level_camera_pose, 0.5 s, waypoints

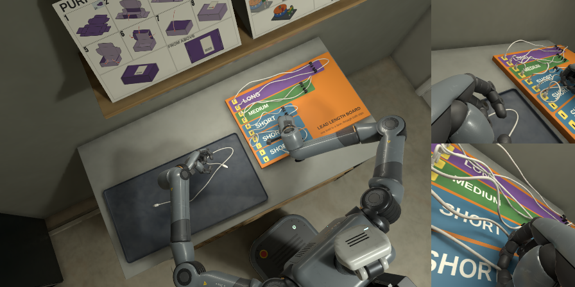R 225 1486 507, 7 100 -1, -2 1 100, 0, tips 18 38 108, 24 52 109, 6 44 71, -13 40 63. L -89 1391 332, 76 64 -7, 6 -18 -98, 11, tips 17 -27 107, 26 -65 109, 6 -44 75, -13 -40 67. Base. Camera 1508, -5 96 29, 100 5 0
R556872377507600499498501600000t500500500i500500500m500500500r500500500 L478848333576564493506482402011t500500500i500500500m500500500r500500500 B500500500

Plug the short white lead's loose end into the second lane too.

R556870377507600499498501600000t501507497i499492495m500500494r500501495 L478848333577564493506482402011t500501500
